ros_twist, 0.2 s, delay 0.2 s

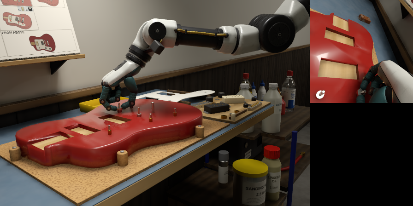R 668 -288 52, 0 0 -100, 100 10 0, 3, tips 17 34 106, 19 60 109, 6 44 70, -10 41 63, -21 40 56. Base. Camera 736 479 258, -21 -95 -24, -97 22 -4

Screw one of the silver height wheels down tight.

twist: {linear: {x: 0.000, y: 0.000, z: 0.000}, angular: {x: 0.00, y: 0.00, z: 0.00}}
gripper: {position: 0.009}
thumb: {thumb_x: -0.008, thumb_y: -0.010, thumb_z: 0.001}
index: {index_x: 0.004, index_y: 0.015, index_z: 0.001}
middle: {middle_x: 0.000, middle_y: 0.000, middle_z: 0.000}
ring: {ring_x: 0.000, ring_y: 0.000, ring_z: 0.000}
little: {little_x: 0.000, little_y: 0.000, little_z: 0.000}
cmd_vel: {linear: {x: 0.000, y: 0.000}, angular: {z: 0.00}}
